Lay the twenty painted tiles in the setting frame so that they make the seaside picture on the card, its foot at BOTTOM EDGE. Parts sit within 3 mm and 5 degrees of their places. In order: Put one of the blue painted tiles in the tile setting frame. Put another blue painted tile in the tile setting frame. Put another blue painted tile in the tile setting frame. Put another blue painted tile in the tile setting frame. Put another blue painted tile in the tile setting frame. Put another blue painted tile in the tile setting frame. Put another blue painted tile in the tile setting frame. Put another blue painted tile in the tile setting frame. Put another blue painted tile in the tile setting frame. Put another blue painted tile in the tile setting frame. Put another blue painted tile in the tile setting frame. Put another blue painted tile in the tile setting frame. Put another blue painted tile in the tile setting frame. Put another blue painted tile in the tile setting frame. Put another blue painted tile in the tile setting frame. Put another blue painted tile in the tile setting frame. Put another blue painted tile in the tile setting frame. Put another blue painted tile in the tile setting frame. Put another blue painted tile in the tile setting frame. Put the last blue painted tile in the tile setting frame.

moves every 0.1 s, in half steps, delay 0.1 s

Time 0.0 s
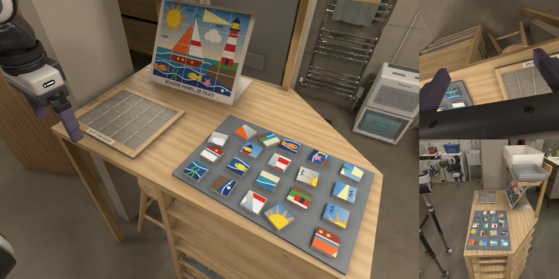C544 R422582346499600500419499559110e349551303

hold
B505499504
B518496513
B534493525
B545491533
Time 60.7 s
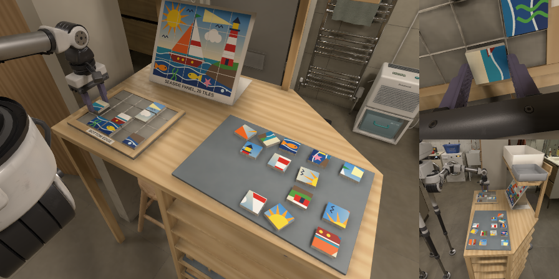C544 R404628425500600500446500416047e370553343

R500516500
R500510500500498500510
R501506503500498500507
hold
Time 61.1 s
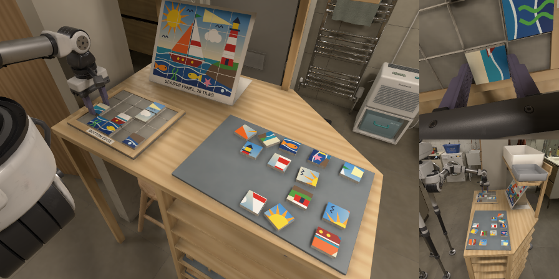C544 R404630425500600500446500416047e370554343

R502506501500500500500
R500504500
hold
hold
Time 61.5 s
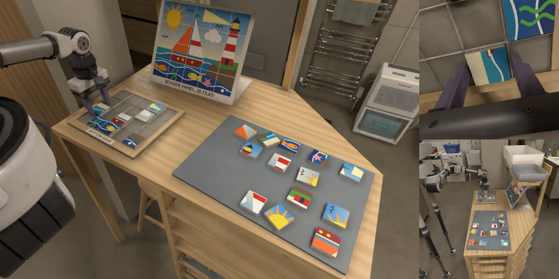C544 R404631425500600500446500416055e370554343

hold
R499488502
R504476501
R519470493
R541472481
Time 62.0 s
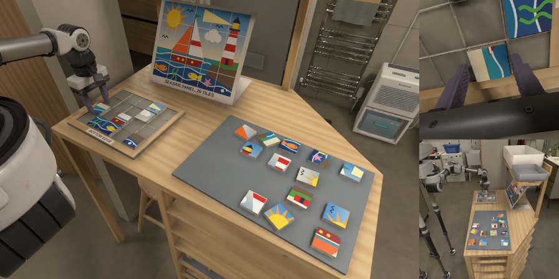C544 R405627424500600500447500415054e370552343

R573476466e502488501
R600478456500502500500e505486504
R617482448
R621486447
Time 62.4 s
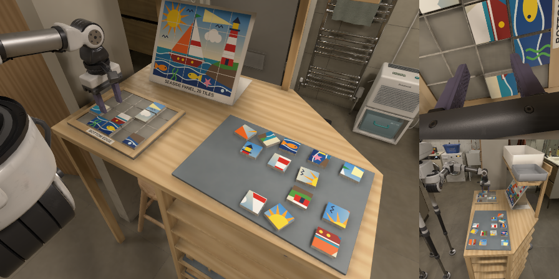C544 R423622417500600501446500416054e372549344

R623492446
R623496446498502499500
R624496444
R623498446
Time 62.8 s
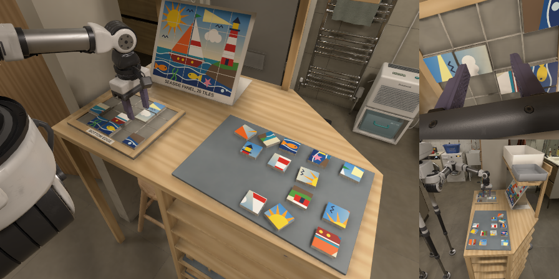C544 R447621406499600500445500416054e379546351

R622498446
R622498446
R623498446501502498500
R623500446
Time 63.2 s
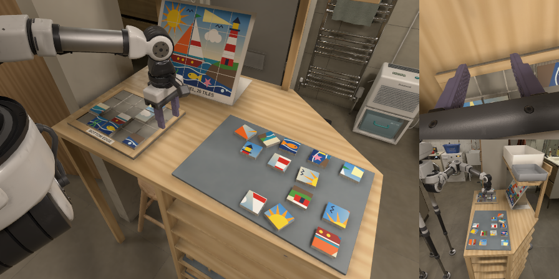C544 R472621395500600501445500417054e391545361

R621500447498502499500
R622502446
R621502447500502500500
R622504446
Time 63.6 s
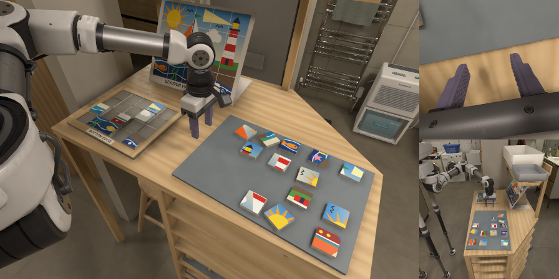C544 R497621385499600500444500417054e410545371

R621502447500502500500
R623504446
R623504446
R621506447501502498500
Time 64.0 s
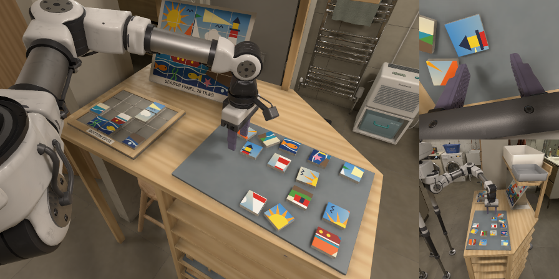C544 R521622374499600500443500418054e434546377

R609506452
R592508459
R565510472
R539510483
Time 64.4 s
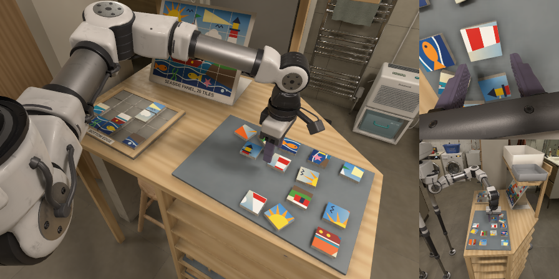C544 R540623366500600500442500418054e453548377

R517508493
hold
hold
hold
R500508500500502500500
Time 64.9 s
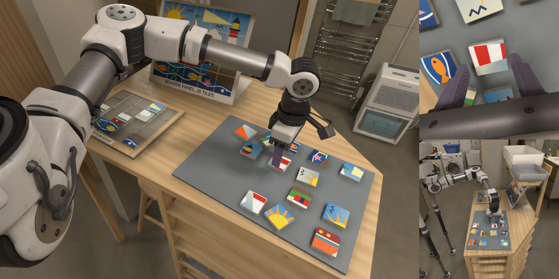C544 R543624365500600500443500418054e455549376

R500518500
R501526498
R500524500
R500516500
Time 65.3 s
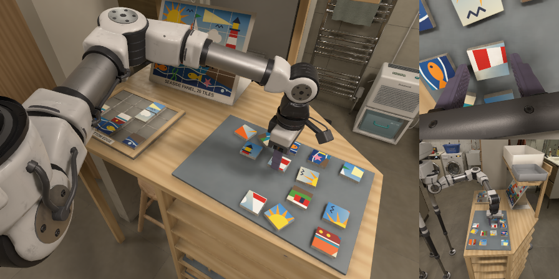C544 R543629365500600500442500419054e456551377

R499510502
R500504500
hold
hold
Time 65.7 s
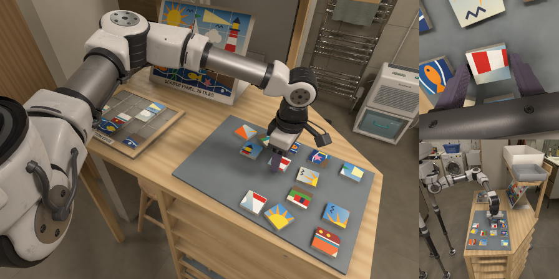C544 R543630365500600500442500419054e456552377

R500500500500500500489
hold
R500500500
hold
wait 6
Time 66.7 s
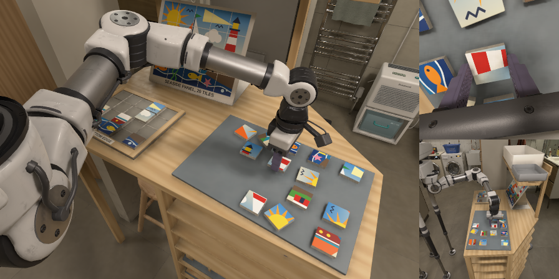C544 R543630365500600500442500419047e456552377

R500500500500500500495
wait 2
R500486500
R497474501500498500500
R486470506500486500500
R468478515500468500500
R445484529498442499500
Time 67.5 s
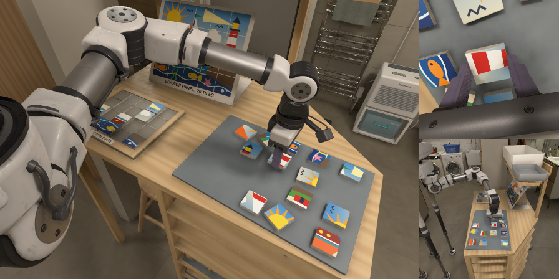C544 R541625366500600501447500415047e452549377

R423488539498420499500
R410490546499406502500
R406492546499402502500
R406494546499402502500e407486490
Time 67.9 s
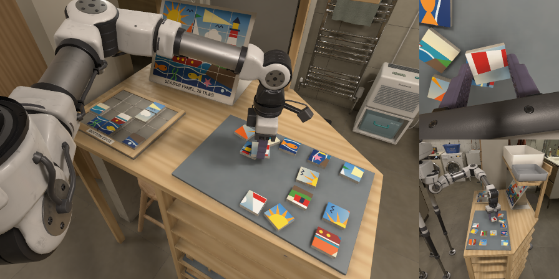C544 R526623373500600500500500400047e436544377

R404496546500400500500e410486485
R406498546500400500500
R406498546500400500500
R406498546499402502500
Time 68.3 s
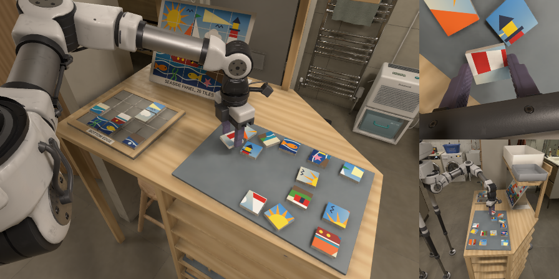C544 R507622382500600500563500423047e418541373

R404500548499402502500
R405500548499402502500
R406502546500400500500
R406502546500400500500
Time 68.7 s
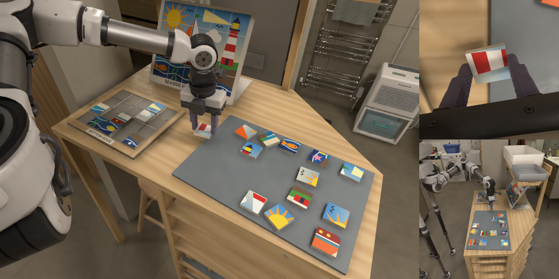C544 R488622392500600500598500480047e403537366

R404504546499400502500
R405504548499402502500
R408506547499404502500
R415506543502412501500
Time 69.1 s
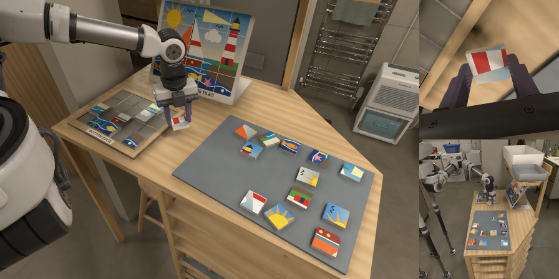C544 R468623401500600500588500547047e393534359

R428508536502424501500e467500477
R449510524500446500500e479508487
R470512516500466500500e489508495
R487508507e499498497
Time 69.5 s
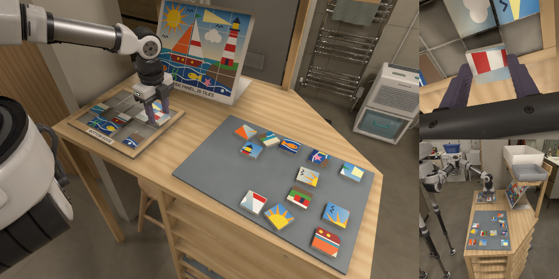C544 R455625407500600500557500582047e388535356

hold
R500500500500500500500
hold
hold
R499506502
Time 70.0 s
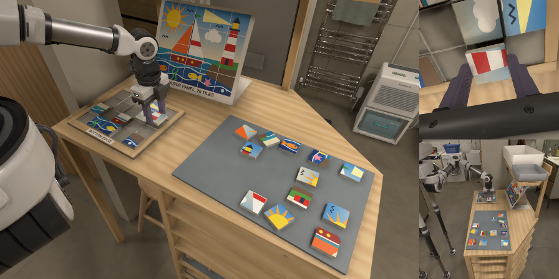C544 R454626408500600500554500584047e389534356

R499514502
R499518502
R500516500
R500512500
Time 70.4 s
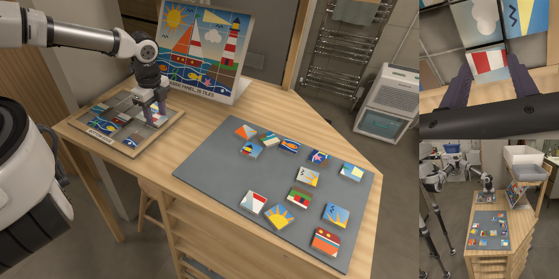C544 R454628408500600500554500584047e389536357

R500508500500502500510
R500504500500502500507
R500500500500500500500
R500500500
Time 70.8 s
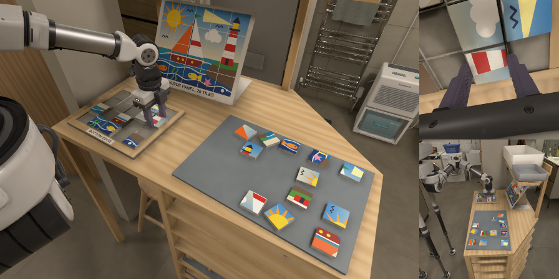C544 R454630408500600500555500584048e389537357

hold
hold
hold
hold
R500488500
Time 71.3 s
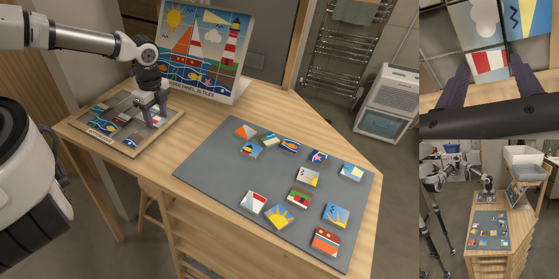C544 R454630408500600500554500584054e389537357

R503476499500502500500
R517468493500512500500
R536470484500524500500
R568474471500542500500
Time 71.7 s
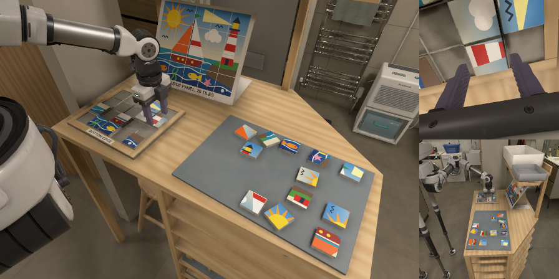C544 R457625407500600500560500580054e390534357

R593480458500558500500
R607484452500568500500
R612490449500570500500
R614494450500570500500
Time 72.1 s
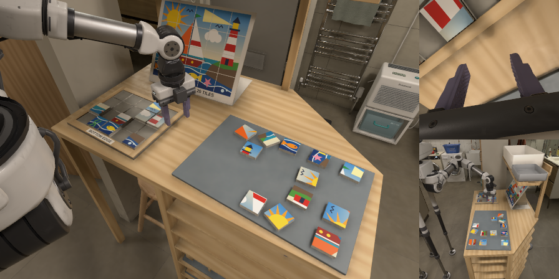C544 R477621398500600500588500547054e400533363

R612498449500572500500
R612500449500572500500
R612502449500572500500
R614504450498570499500
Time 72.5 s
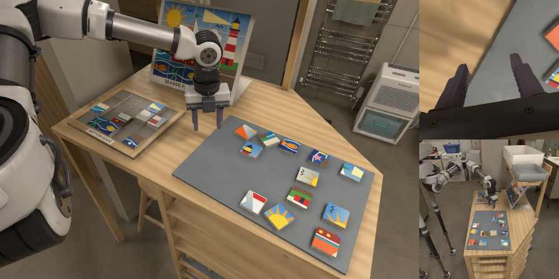C544 R500621388499600501600501498054e416536371

R610506450498570499500
R600506456501564498500
R585508462501554498500
R560512475501538498500
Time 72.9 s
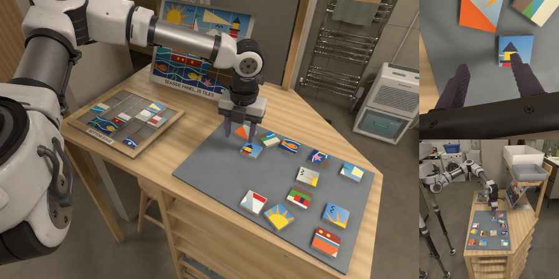C544 R520622379500600500590500455054e434540375

R536516484500524500500
R514512494
R505504497
hold
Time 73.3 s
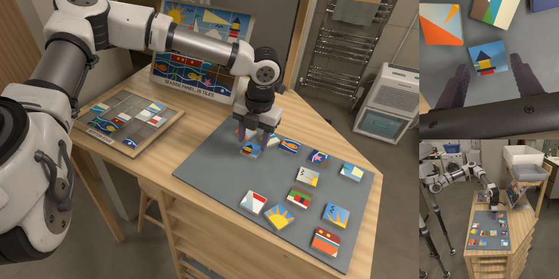C544 R525624377500600500584500446054e439542376

hold
R498508499
R498518499
R498524499
R500522500
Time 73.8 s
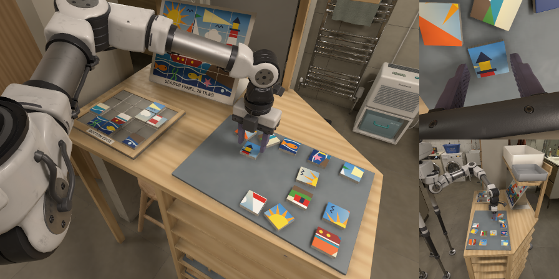C544 R525627377500600500584500446054e439544376

R500516500
hold
R500502500
hold
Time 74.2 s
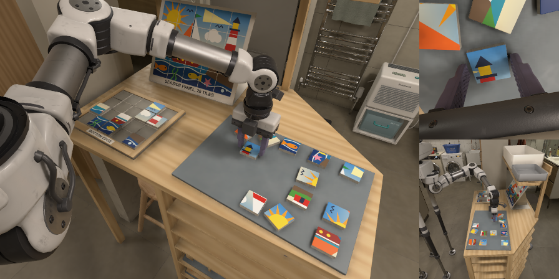C544 R525629377500600500584500446054e439545377

R500502500500500500490
hold
hold
hold
hold
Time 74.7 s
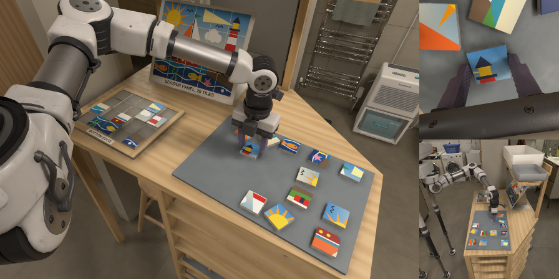C544 R525630377500600500584500446047e439545377

R500498500500500500495
hold
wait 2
R500486500
R497474501
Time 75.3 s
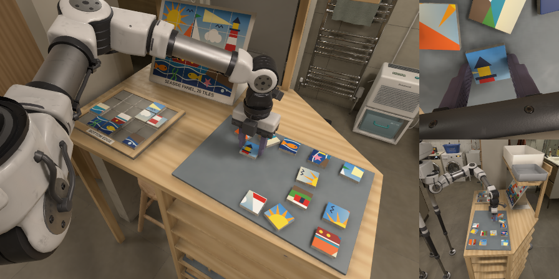C544 R525629377500600500584500446047e439544377

R484470510
R468476522
R441482540e439496494
R418486554
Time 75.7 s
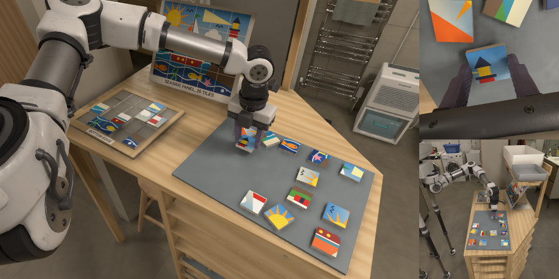C544 R519623381500600500584500446047e433542376

R403490564
R400490567
R400494567
R400498567
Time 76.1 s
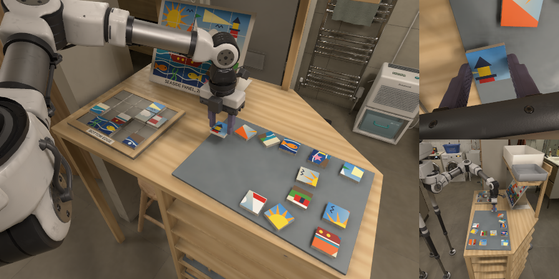C544 R499622394500600500584500446047e415541372

R400500567
R399502569
R399504569
R401504568
